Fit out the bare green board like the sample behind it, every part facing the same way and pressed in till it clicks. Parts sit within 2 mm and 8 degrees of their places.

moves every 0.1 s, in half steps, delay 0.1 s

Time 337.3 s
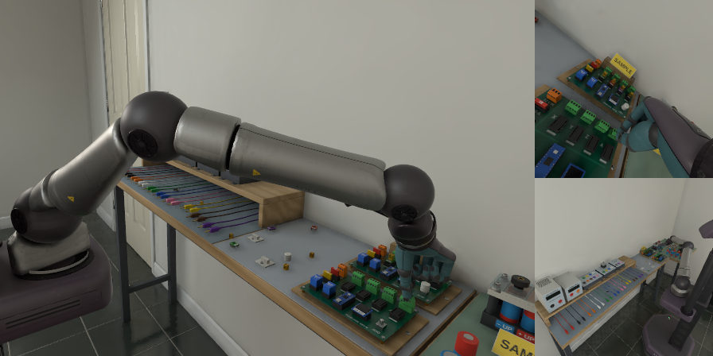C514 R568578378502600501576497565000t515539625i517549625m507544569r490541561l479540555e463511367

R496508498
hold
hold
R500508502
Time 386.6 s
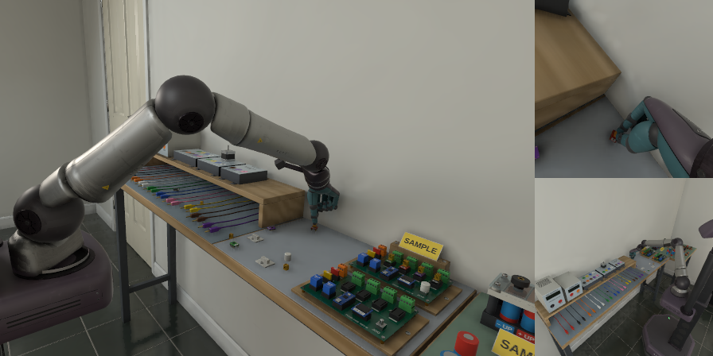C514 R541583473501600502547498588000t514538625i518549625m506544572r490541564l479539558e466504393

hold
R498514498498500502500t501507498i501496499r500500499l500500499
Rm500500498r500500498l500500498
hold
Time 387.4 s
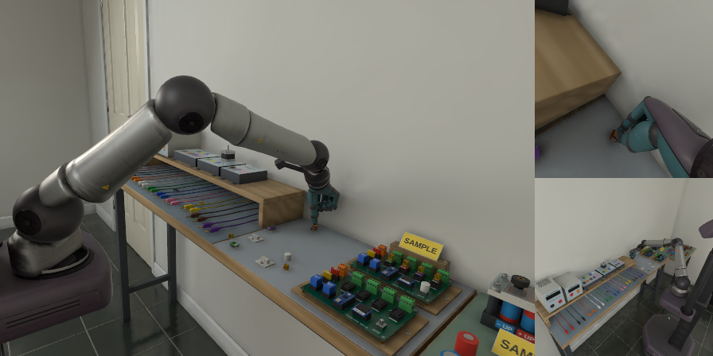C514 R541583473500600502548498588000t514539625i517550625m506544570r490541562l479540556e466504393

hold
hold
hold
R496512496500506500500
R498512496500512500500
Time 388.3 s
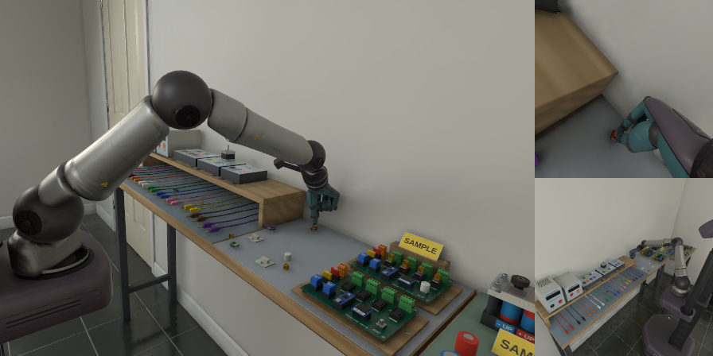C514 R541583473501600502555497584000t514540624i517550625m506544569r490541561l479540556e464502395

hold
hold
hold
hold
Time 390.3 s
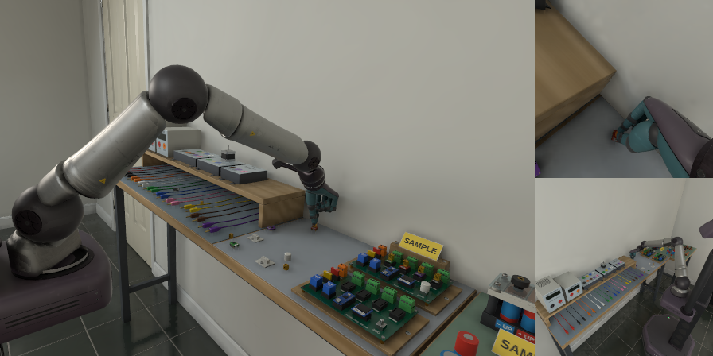C514 R541584473501600502560497580000t514540624i517550625m506544569r490541561l479540555e463500397

R497532492
R497534490
R497538490
hold
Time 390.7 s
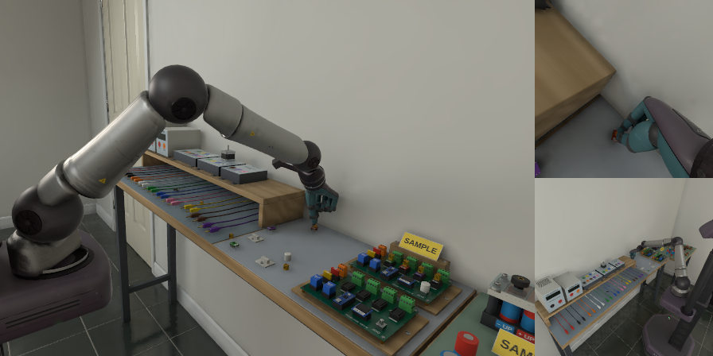C514 R541584473501600503560497580000t514540624i517550625m506544569r490541561l479540555e462500396

hold
hold
hold
hold
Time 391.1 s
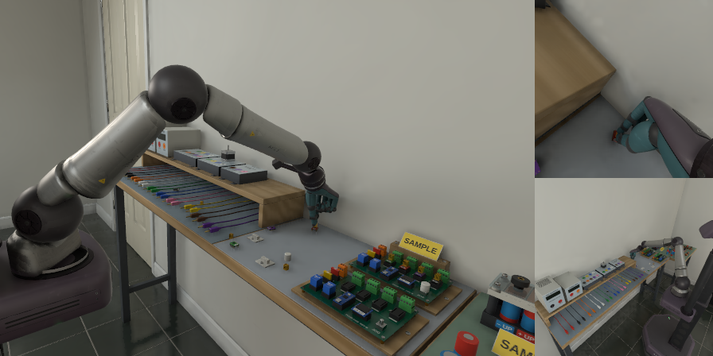C514 R541584473501600503560497580000t513538625i517549625m506544569r490541561l479540555e463500396

hold
hold
hold
hold
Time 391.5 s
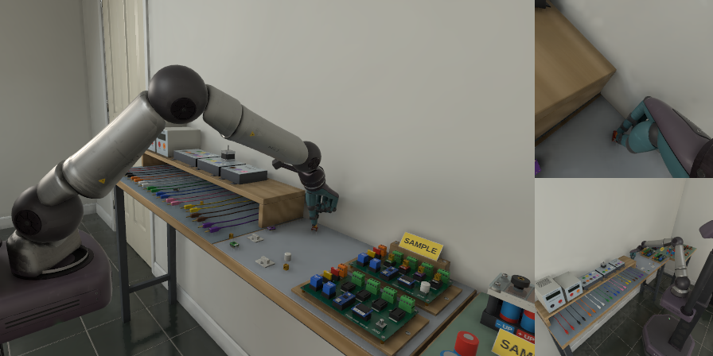C514 R541584473501600502560497580000t513537625i517549625m506544569r490541561l479540555e463500396

hold
R497536492498496504500
R497534488498494504500
R497534488498498504500
R497534488498502504500
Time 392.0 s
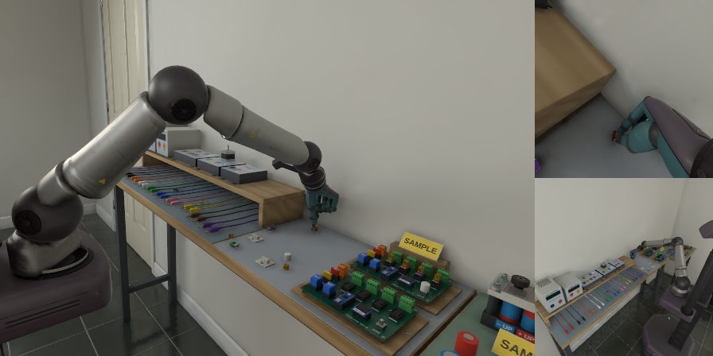C514 R541584472501600503559497581000t514537625i517549625m506544569r490541561l479540555e463501396

R497538490496504504500
R497542490
hold
hold
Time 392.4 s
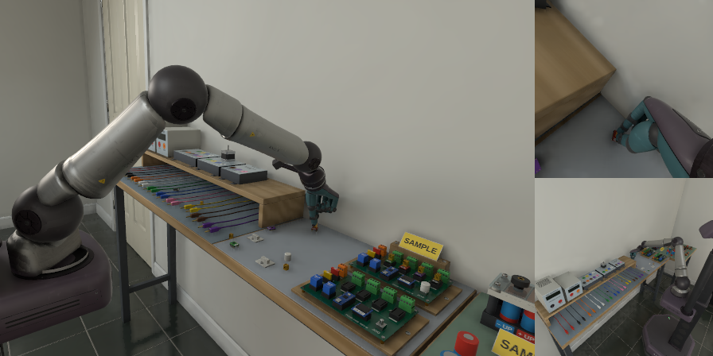C514 R541584472501600503560497580000t514538625i517549625m506544569r490541561l479540555e463500396

hold
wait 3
R499518492498502502500e503504494
R501496494500504500500
R503492494
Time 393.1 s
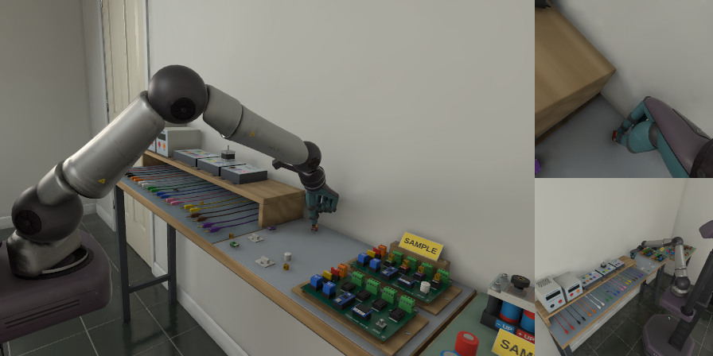C514 R541584472501600502560497580000t514538625i517549625m506544569r490541561l479540555e462500396

hold
Ri501495498r500501500
hold
Ri500496499
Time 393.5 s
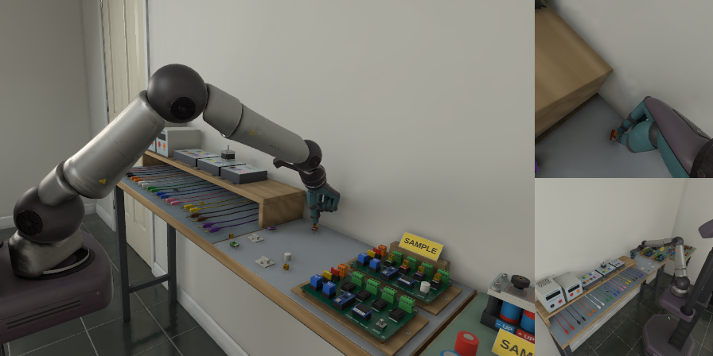C514 R541583472501600503561497579000t514539625i517550625m506544569r490541561l479540555e462500395

R498500500
Ri501496499
R498498500
R498496500
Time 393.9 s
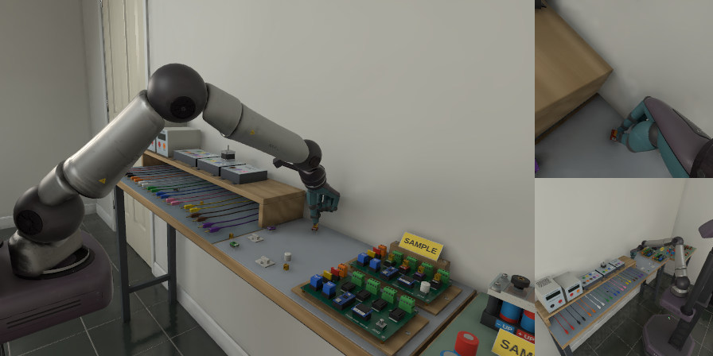C514 R541583472501600503561497579000t514540624i517551625m506544569r490541561l479540555e462500395

R500496500500502500500
hold
R500500500m500500499
R498502500
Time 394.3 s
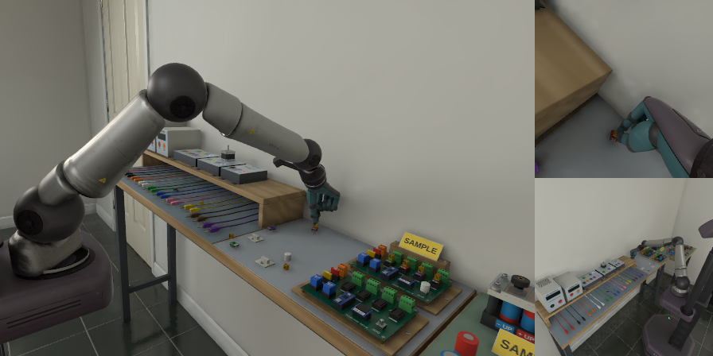C514 R541582472501600502562497578000t514540624i517551625m506544569r490541561l479540555e462499396

R498504500
R498506498
R498508498
R498510498
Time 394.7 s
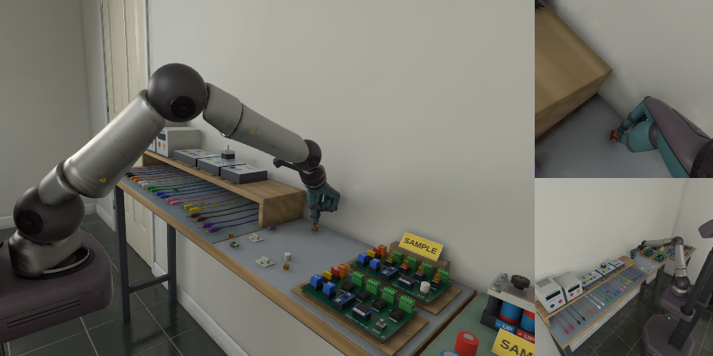C514 R541583472501600503562497578000t514540624i517551625m507544568r490541561l479540555e462499396

R498512498
R496514498
hold
hold
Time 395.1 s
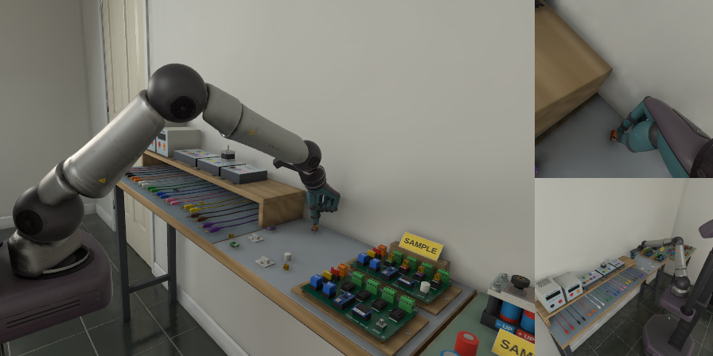C514 R541583472502600503562497578000t514540624i517551625m507544568r490541561l479540555e462500396

R496514498498494502500
R496514498498486502500
R498514498500482502500
R498514498500480502500
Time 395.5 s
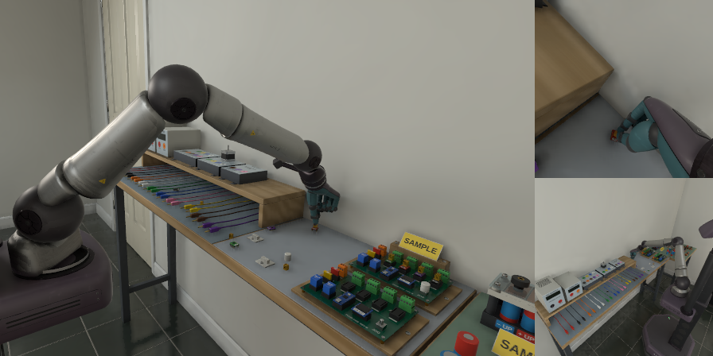C514 R541583472502600502560497580000t514540624i517551625m507544568r490541561l479540555e463500395

hold
hold
hold
hold
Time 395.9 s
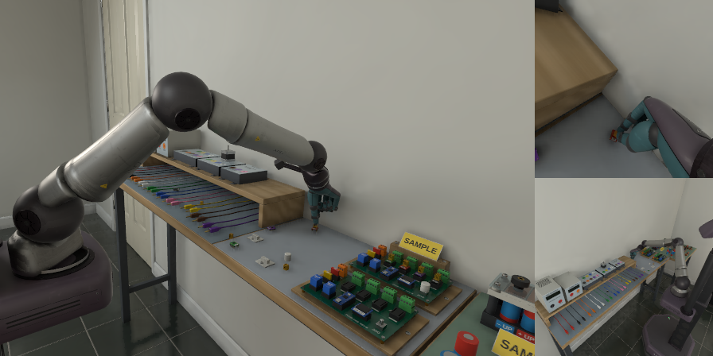C514 R541583472501600503553497585000t514540624i517551625m507544568r490541561l479540555e465503393

hold
hold
hold
hold
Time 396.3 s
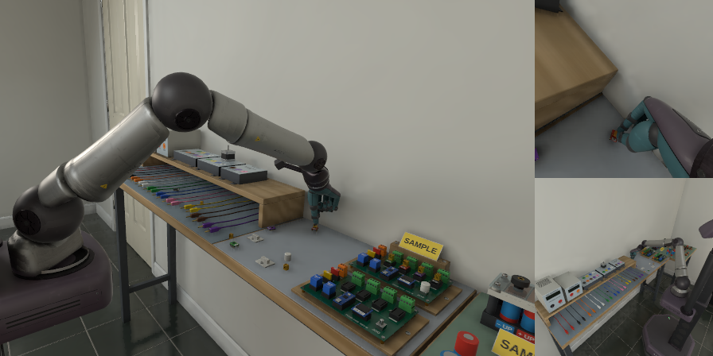C514 R541583472501600503552497585000t514540624i517551625m507544568r490541561l479540555e465503393

R496514496500492502500
R496514496500484502500
R496514498500478500500
R496514498500478500500
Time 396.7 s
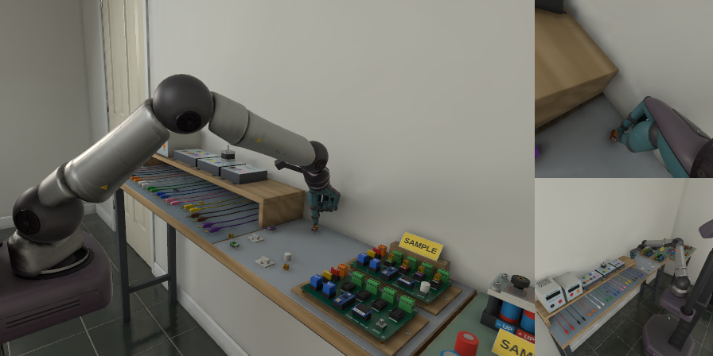C514 R541583472501600503549497587000t514540624i517551625m507544568r490541561l479540555e466504392

R496514498500484500500
hold
hold
hold
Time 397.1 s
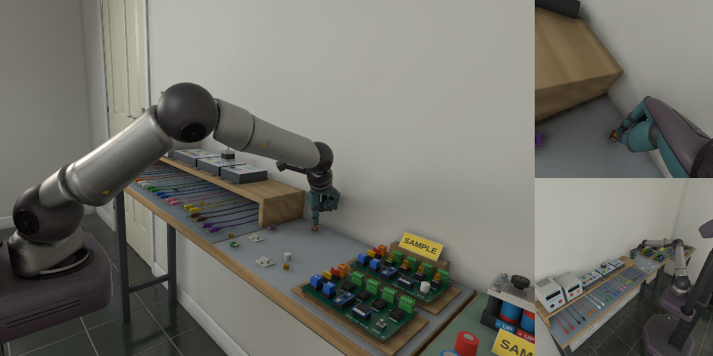C514 R541583472501600503540497592000t514540624i517551625m507544568r490541561l479540555e468507390

hold
hold
hold
R498518496498500502500
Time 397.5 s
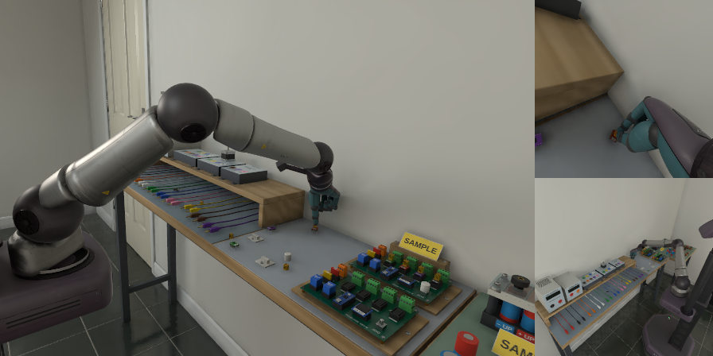C514 R541583472501600503540496592000t514540624i517551625m507544568r490541561l479540555e468507390

R496524496
R497530494
R497534494498498504500
R497534494
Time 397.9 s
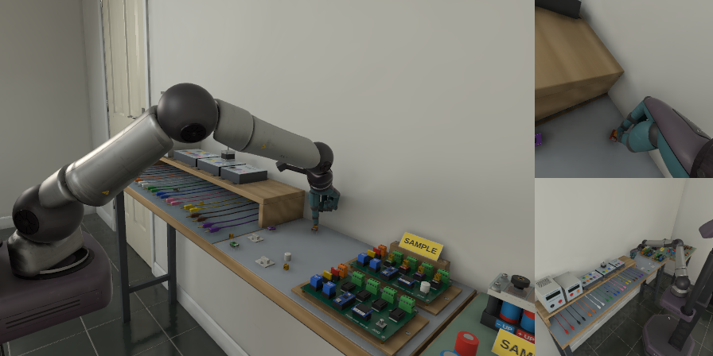C514 R541583472501600503540497592000t514540624i517551625m507544568r490541561l479540555e468507390

hold
hold
hold
hold
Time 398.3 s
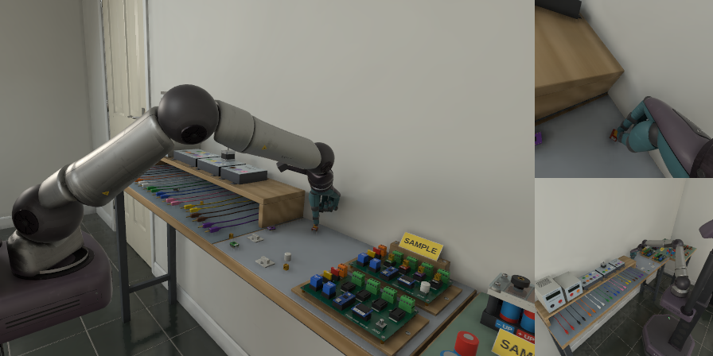C514 R541584472501600503540497592000t513541624i517551626m507544568r490541561l479540555e468508390

hold
R494532495498506502500
R496532496498512502500
R496534498498514504500
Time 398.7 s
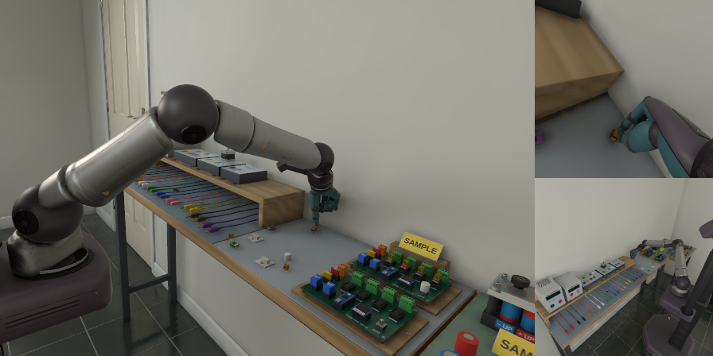C514 R541584472501600503540497591000t513540624i517551625m507544568r490541561l479540555e468508390

R496538498498512504500i500494498
R496542496498510504500
R496544496
R496544496496504504500
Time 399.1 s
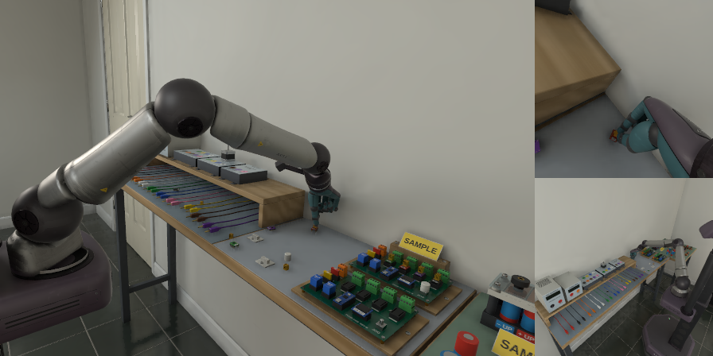C514 R541584472501600503548497588000t512539624i517550625m507544568r490541561l479540555e467506391

hold
hold
R495542493
hold
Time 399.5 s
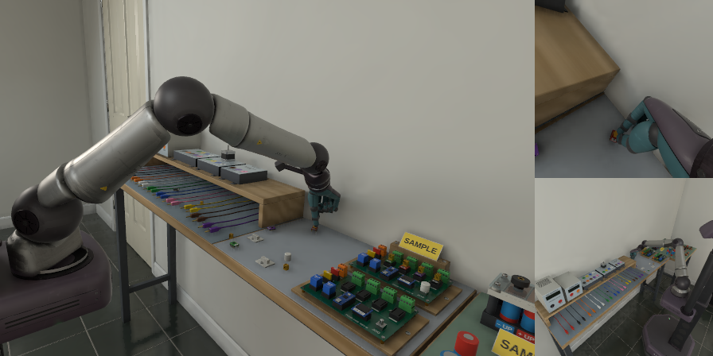C514 R541584472501600503549497587000t512537625i517548625m507544568r490541561l479540555e466505392

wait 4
R495534493498496504500
R495528493498496502500
R494522495498500502500
R494516495498510502500
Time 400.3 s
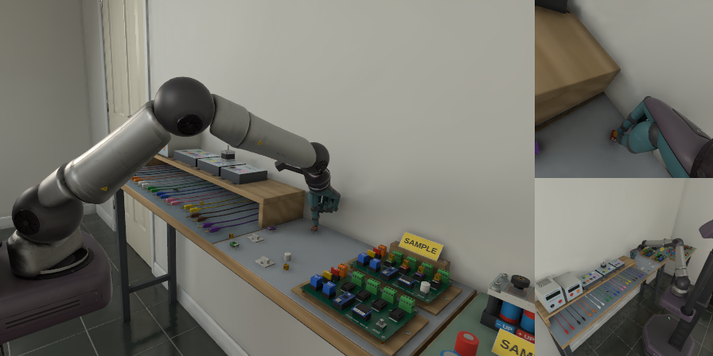C514 R541584472501600503548497588000t512538625i517549625m507544568r490541561l479540555e466505392

R496516496498520502500
R496516496500528502500
R496518496498532502500
R496518496498532502500
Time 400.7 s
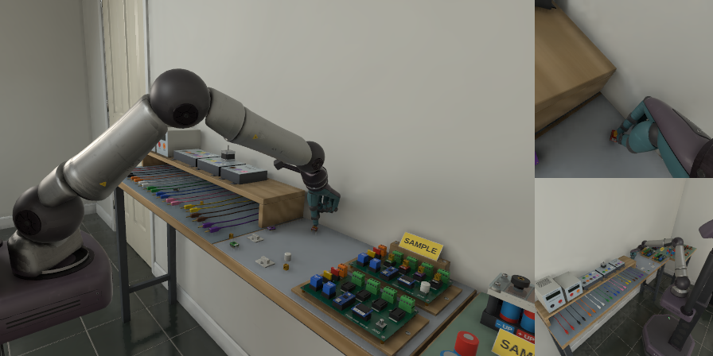C514 R541584472501600503558497581000t512538625i517549625m507544568r490541561l479540555e464502394

R496518498498524502500
hold
hold
hold
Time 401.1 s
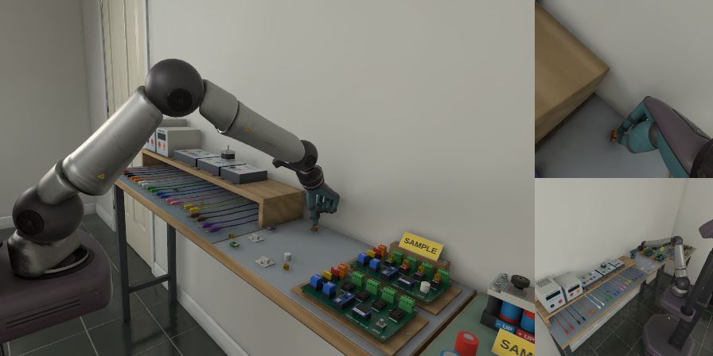C514 R541584472501600502568498573000t512538625i517549625m507544568r490541561l479540555e460498399

hold
hold
hold
hold
R496518496500496500500t503512497i501493497r500500499
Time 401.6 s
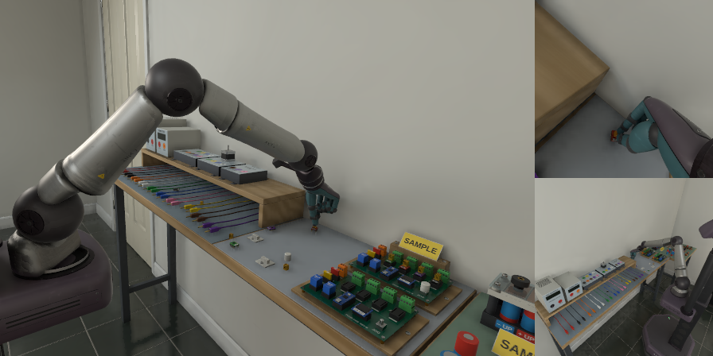C514 R541584472501600502568498573000t512538625i517549625m507544568r490541561l479540555e460497399

R494518495500492502500m500501499r500500498l500500499
R495524493m500501498
R495530493498496504500
R495536493l500501499
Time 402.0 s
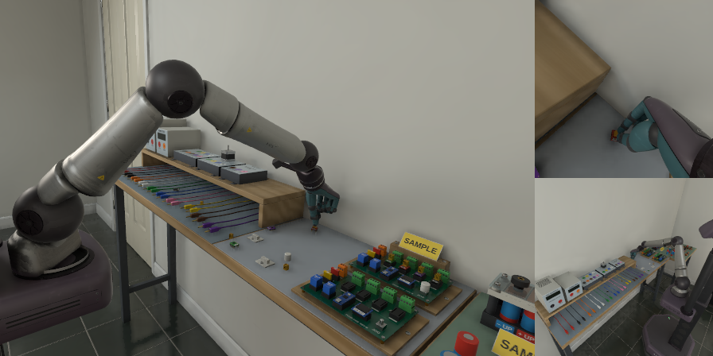C514 R541584471501600503566497575000t512539625i517550625m506545566r490541559l478540554e460498398

R493542493
R493546493
R493550493497500506500
hold
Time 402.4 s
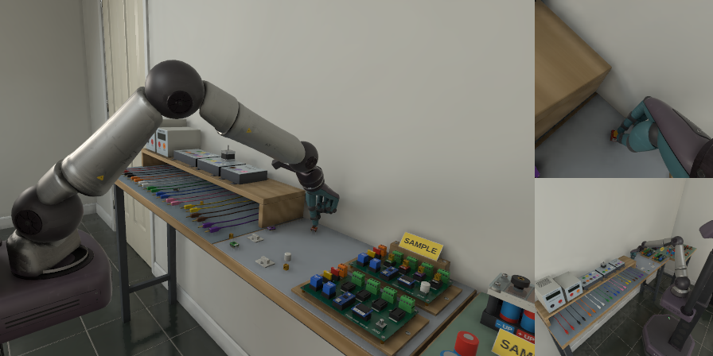C514 R541584471502600503566496575000t512538625i517549625m507545566r490541559l478541553e461498398

hold
Rt504513496i502491497m500500498r499501498l500500499
R495550493
hold
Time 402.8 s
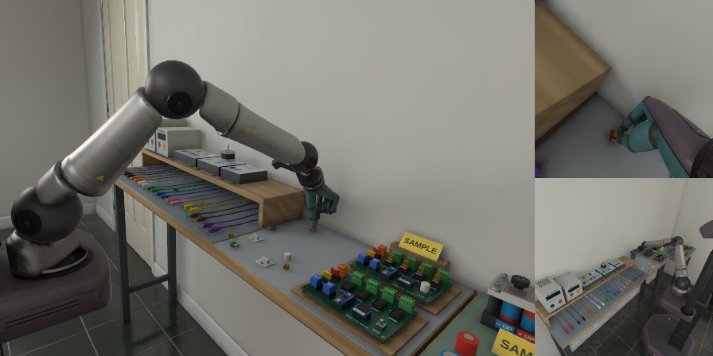C514 R541584471502600503566497575000t512537625i518548624m507545565r490542558l478541552e461499398

hold
hold
Rm500501499r500501499l500501499
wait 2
R492536495t503517495i500491496
R492524497498498502500t504518495i501491496
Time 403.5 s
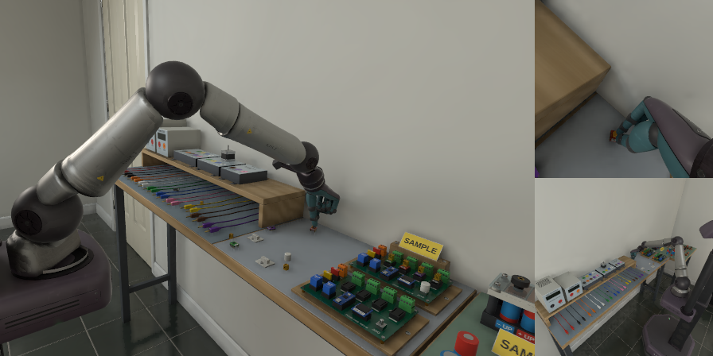C514 R541584471501600503566497575000t513536625i518546624m507546563r490543556l478542551e461499398

R494514497
R496504500
R496498502500500500500
R496494502
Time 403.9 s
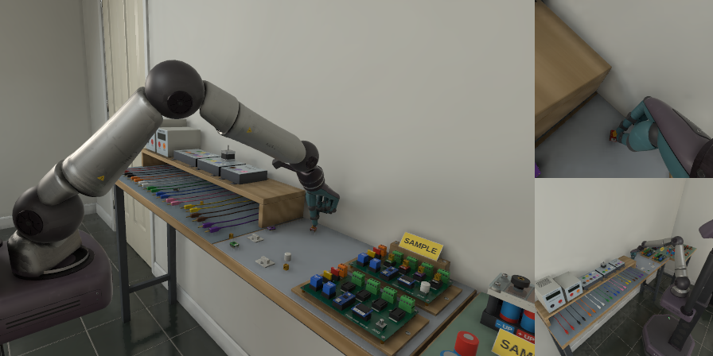C514 R541584471501600502566498575000t513539625i519548625m507546563r490543556l478542551e460498397

R498494500
R498494500t504513495
Rt503510497i498494498
Rt503506498i498497499m500499501r500500501l501499501
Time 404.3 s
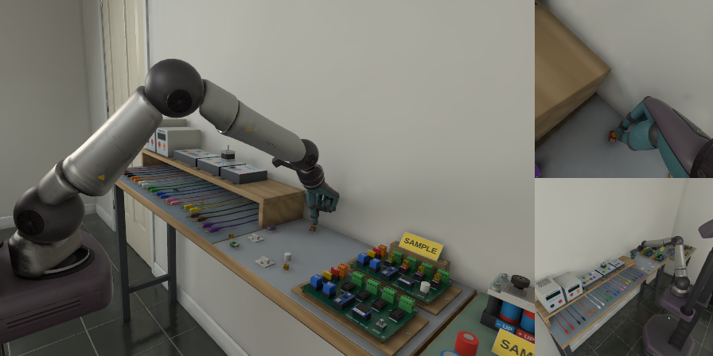C514 R541583471501600502566498575000t512541625i520548625m507546563r490543556l478542551e460498397

Rt504508498i499495498m500499502r500499501
Rt504507498i501494498r500499501l501499501
Rt504508498m500499502r500499502l501499502
Rt504511497i501491497m500500501r500500501l500500501
Rt504506498i500496498m500500502r500500502l500500501
Rt504504499i500498500m500500503r500499502l500499502
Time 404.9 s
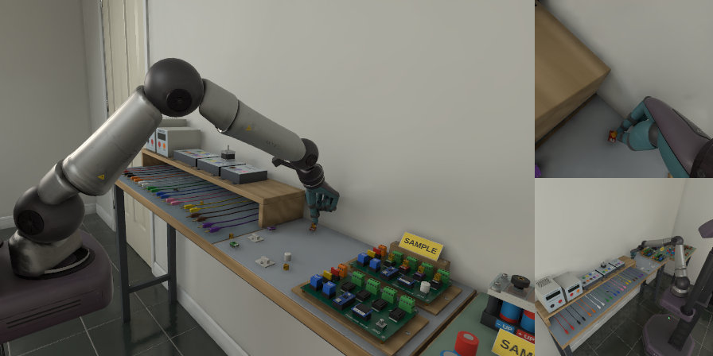C514 R541582471501600502566497575000t512541625i517549625m507544566r490542559l478541553e460497397

Rt504505498m500499504r500499503l501499503
Ri501497499m500500502l501499502
Rl501500500
Rm500500499r500500499
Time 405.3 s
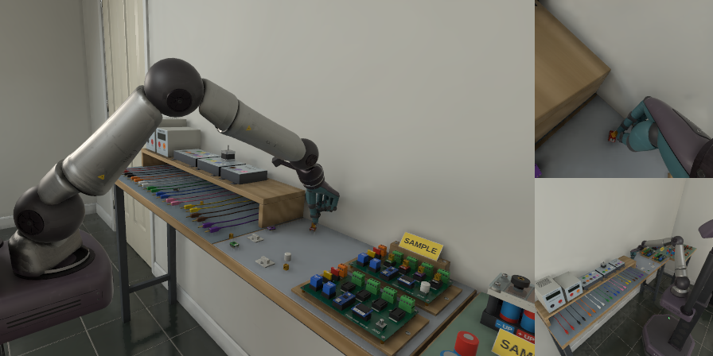C514 R541582471501600502566497575000t512541624i517551625m507544569r490541561l479540555e460497397

hold
Rt503504499
hold
Ri501497499
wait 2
R498492500t502504498i500498499
R498486500
R498482500
R498486498t502503499
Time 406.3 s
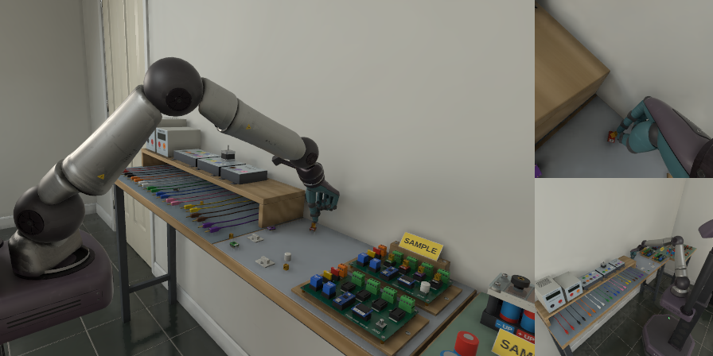C514 R541581472501600502566497575000t512541624i518551625m507544569r490541561l479540555e459497397

hold
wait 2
Rt502501499i501500500
Rt514508498i499511503m500499505r500500501
Rt535519491i499544502m498505531r500498517l501499503
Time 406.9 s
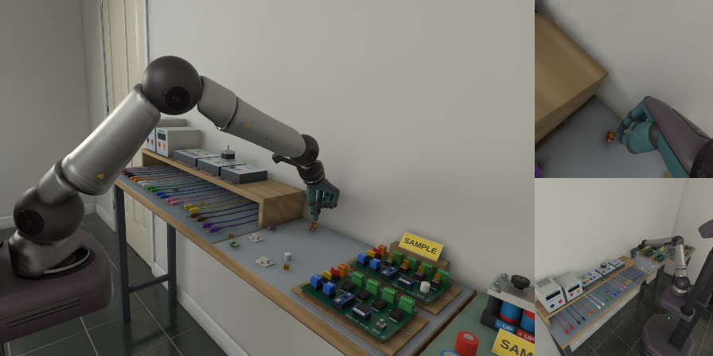C514 R541580471501600502566497575000t512540623i518551625m507544569r490541561l479540555e459496397

Rt545533477i503573487m497544555r497520550l498503528
Rt534541465i506575470m502599534r492571553l490533548
Rt509544458i506551471m502594503r493599519l482578529
Rt499530470i506533477m498562476r496577489l483578500
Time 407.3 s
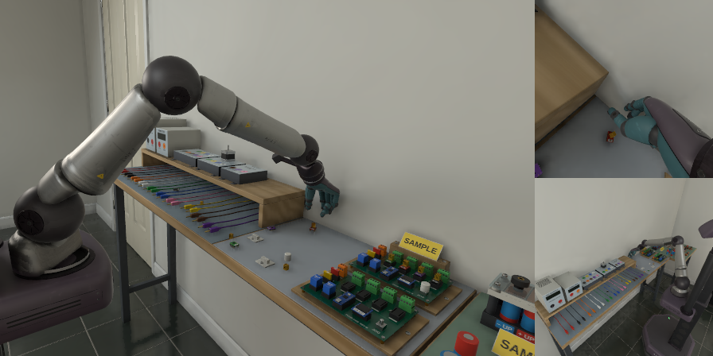C514 R540580471501600502566498575012t560572603i521608623m507590626r487562613l478544587e459496397

Rt492516485i505524481m498529485r500535482l490539488
R518486524t497502500i500509494m498515492r499525483l499508494
Rt499487510i495482509m497479502r499499499l500495503
Rt492472514i494450513m496436484r503450499l504465512
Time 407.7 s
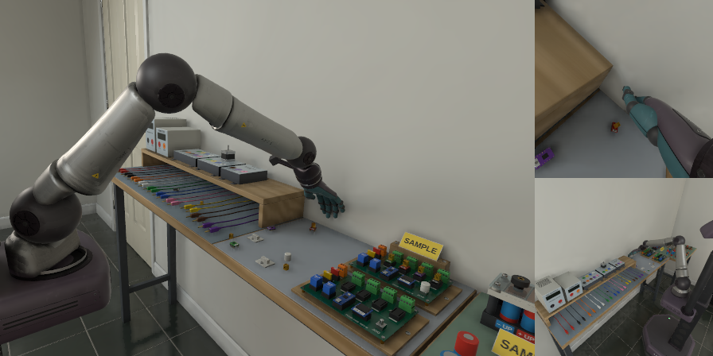C514 R538582468499600501567500575005t557602575i524623616m509622625r484619617l462615592e458496396

Rt479460509i494438508m497428456r506426466l512433494
Rt469457497i498451501m500452450r505440450l514435466
Rt477471493i499476497r503475455l506463458
Rt487485496i499492498l504492473
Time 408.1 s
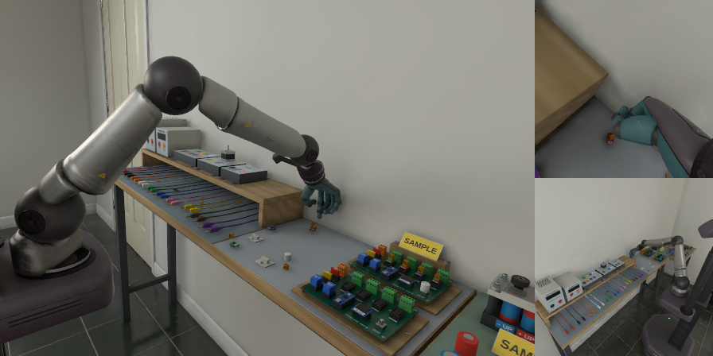C514 R541580472501600502566498575000t536562587i517561628m505546586r489543588l473547588e459497398

Rt495496497i500498499m500500496r501500492l503500491
R498498500500498500500t497497498i501494498r500500497l501500497
R498500498504488498500i500497499
R498500498508476499500i500496499
